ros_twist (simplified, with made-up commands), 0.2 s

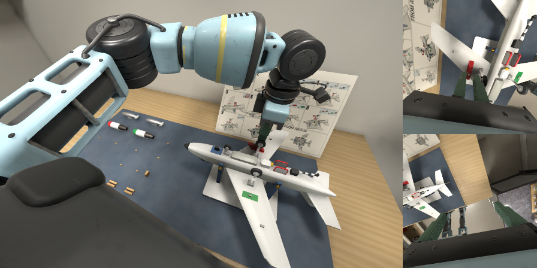R 421 -304 364, 0 0 -100, 0 -100 0, 110. L 535 30 182, 0 0 -100, -99 -13 0, 16. Base. Head 29 46. Camera 191 39 493, 61 33 -72, 48 -88 0

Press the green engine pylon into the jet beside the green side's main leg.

right_twist: {linear: {x: 0.000, y: 0.000, z: 0.000}, angular: {x: 0.00, y: 0.00, z: 0.00}}
right_gripper: {position: 0.110}
left_twist: {linear: {x: 0.002, y: 0.001, z: 0.133}, angular: {x: 0.00, y: 0.00, z: 0.00}}
left_gripper: {position: 0.016}
cmd_vel: {linear: {x: 0.000, y: 0.000}, angular: {z: 0.00}}
head: {pan: 0.00, tilt: 0.00}
